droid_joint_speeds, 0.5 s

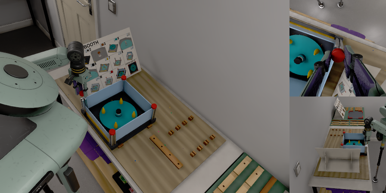R joints -93 109 47 129 47 108 130, 466 96 193, -1 0 -100, 0 100 0, 28. Torso joints 610. Base. Camera -76 -486 1023, 62 27 -74, 49 -87 9

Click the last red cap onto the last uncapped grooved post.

[0.00, -0.06, 0.05, 0.08, 0.06, -0.04, -0.01, 0.85, 0.000, 0.000, 0.000, 0.000]
